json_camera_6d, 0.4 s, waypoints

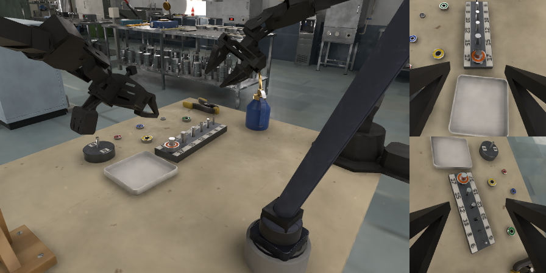R 31 -158 767, -68 72 13, -58 -64 50, 64. L -138 -58 658, 42 40 81, 78 30 -55, 64. Camera 383, 2 -90 -43
{"right": {"position": [0.031, -0.158, 0.767], "rotation": [-0.444, -0.269, -0.855, -0.578, -0.643, 0.502], "gripper": 0.064}, "left": {"position": [-0.138, -0.058, 0.658], "rotation": [0.465, -0.864, 0.192, 0.782, 0.299, -0.547], "gripper": 0.064}}

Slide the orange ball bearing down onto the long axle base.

{"done": true}
